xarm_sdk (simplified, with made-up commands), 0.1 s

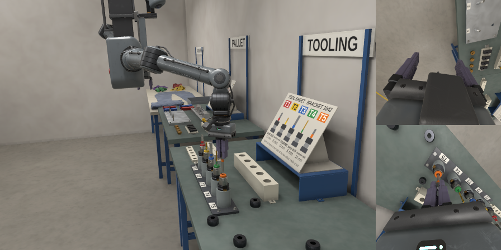R 349 -740 1045, 0 0 -100, -75 66 0, 9. L 100 581 1164, 0 0 -100, 91 -41 0, 94. Base. Camera 59 -1796 1446, 15 96 -25, 98 -16 -5
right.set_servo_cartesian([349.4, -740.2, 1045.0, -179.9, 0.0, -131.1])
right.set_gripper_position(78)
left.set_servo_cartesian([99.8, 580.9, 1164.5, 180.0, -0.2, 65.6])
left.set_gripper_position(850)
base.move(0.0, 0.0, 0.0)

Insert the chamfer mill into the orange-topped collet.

right.set_servo_cartesian([348.8, -740.8, 1043.5, -179.8, 0.0, -131.1])
right.set_gripper_position(0)
base.move(0.2, -0.2, 0.0)
